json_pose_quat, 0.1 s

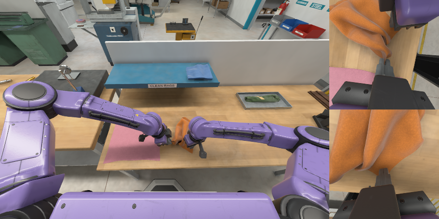R 345 -147 25, 0 -1 -100, 34 -94 1, 0. L 353 -20 63, 1 -37 -93, -100 -3 0, 4. Base. Head 0 52. Camera 125 0 636, 62 0 -79, 0 -100 0
{"right": {"position": [0.345, -0.147, 0.025], "rotation": [0.003, 0.985, 0.171, -0.002], "gripper": 0.000}, "left": {"position": [0.353, -0.020, 0.063], "rotation": [0.132, 0.706, -0.683, 0.136], "gripper": 0.004}, "base": [0.000, 0.000, 0.000], "head": [0.002, 0.907]}

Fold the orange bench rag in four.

{"right": {"position": [0.347, -0.146, 0.026], "gripper": 0.040}, "left": {"gripper": 0.005}}
